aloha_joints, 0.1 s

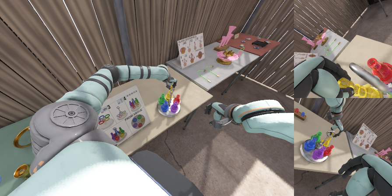R joints 88 53 -82 126 75 -75 93, 412 -38 283, 0 0 -100, 86 51 0, 38, tips 12 14 105, 20 65 106, 6 64 105. L joints 62 53 -69 77 75 -45 34, 611 230 159, 5 0 -100, -92 39 -5, 12, tips 13 -26 104, 20 -49 105, 5 -51 106. Torso joints 330. Base. Head 37 47. Camera 82 48 676, 51 40 -76, 59 -80 -3
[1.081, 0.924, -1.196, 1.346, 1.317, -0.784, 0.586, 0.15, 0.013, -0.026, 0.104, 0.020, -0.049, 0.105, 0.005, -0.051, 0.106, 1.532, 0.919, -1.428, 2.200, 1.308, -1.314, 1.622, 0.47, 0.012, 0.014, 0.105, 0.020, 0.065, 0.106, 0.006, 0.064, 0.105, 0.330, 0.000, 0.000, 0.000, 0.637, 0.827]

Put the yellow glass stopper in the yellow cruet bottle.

[1.072, 0.913, -1.198, 1.334, 1.305, -0.772, 0.582, 0.00, 0.014, -0.036, 0.101, 0.019, -0.044, 0.103, 0.005, -0.045, 0.103, 1.532, 0.919, -1.428, 2.199, 1.308, -1.313, 1.622, 0.47, 0.013, 0.014, 0.105, 0.020, 0.065, 0.105, 0.006, 0.064, 0.105, 0.330, 0.000, 0.000, 0.000, 0.637, 0.827]
